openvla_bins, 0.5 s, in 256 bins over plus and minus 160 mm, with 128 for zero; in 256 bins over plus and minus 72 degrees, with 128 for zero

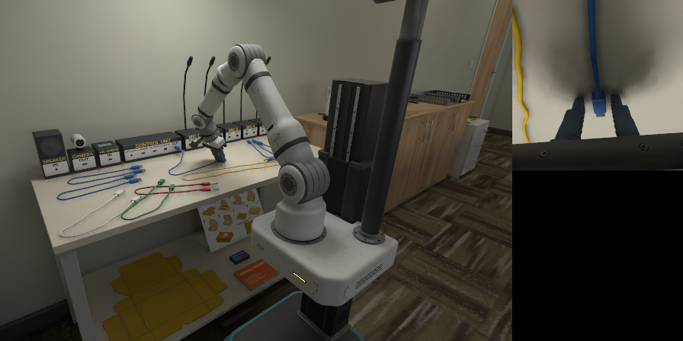R -161 -53 1375, 25 72 65, -75 -28 60, 32. Base. Camera 1301, 3 -92 -38

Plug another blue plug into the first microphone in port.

128 128 128 128 128 128 0 128 128 128
